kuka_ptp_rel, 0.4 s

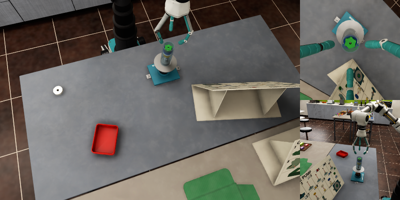R joints 132 18 -120 90 -52 78 144, 492 23 1108, 0 0 -100, -6 100 0, 68, tips 0 -41 199, 35 20 199, -35 20 199. Torso joints 342. Base. Camera 934 -310 1791, -32 19 -93, 43 90 4

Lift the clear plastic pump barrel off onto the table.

PTP_REL {A1 -1.35, A2 -0.02, A3 0.02, A4 1.23, A5 -1.81, A6 -1.42, A7 -2.62}
GRIP(61.1)
SET_thumb({thumb_x 0.0, thumb_y 6.2, thumb_z -1.0})
SET_index({index_x -7.3, index_y -4.3, index_z -1.0})
SET_middle({middle_x 7.3, middle_y -4.3, middle_z -1.0})
